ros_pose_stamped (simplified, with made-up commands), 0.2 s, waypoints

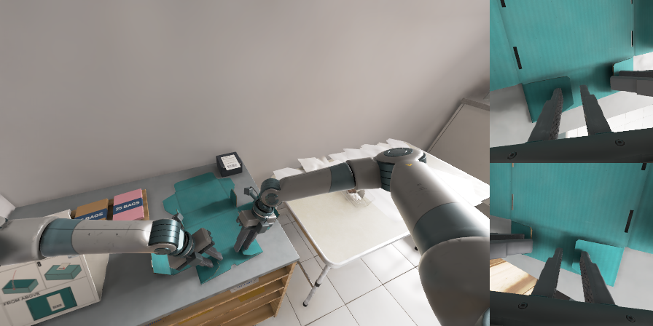R 493 -99 36, -10 41 -91, 21 -88 -42, 30. L 469 4 36, 9 -41 -91, 21 -88 42, 30. Base. Camera 139 -22 718, 76 -19 -63, -25 -97 0
right_pose: {position: {x: 0.4929, y: -0.0991, z: 0.0362}, orientation: {x: -0.970, y: -0.112, z: 0.026, w: 0.213}}
right_gripper: {position: 0.0298}
left_pose: {position: {x: 0.4690, y: 0.0040, z: 0.0358}, orientation: {x: 0.970, y: 0.111, z: 0.023, w: 0.213}}
left_gripper: {position: 0.0297}
base: {forward: 0.0000, left: 0.0000, turn_left: 0.000}

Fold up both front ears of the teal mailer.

right_pose: {position: {x: 0.4931, y: -0.0986, z: 0.0336}, orientation: {x: -0.970, y: -0.112, z: 0.026, w: 0.214}}
left_pose: {position: {x: 0.4690, y: 0.0034, z: 0.0332}, orientation: {x: 0.970, y: 0.111, z: 0.023, w: 0.213}}
left_gripper: {position: 0.0296}
